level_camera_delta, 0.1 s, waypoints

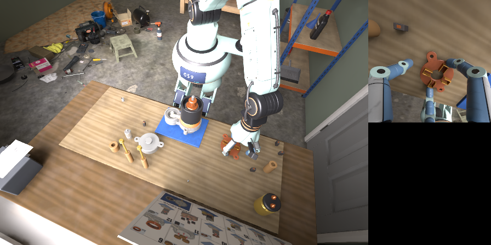R 223 605 312, 0 100 -1, -89 0 46, 79, tips 0 -46 146, 40 23 147, -43 25 147. Base. Camera 1438, 3 82 57, 100 -4 0

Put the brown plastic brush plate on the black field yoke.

R500499501500500500495t500505500i496498500m500500500 B499500500
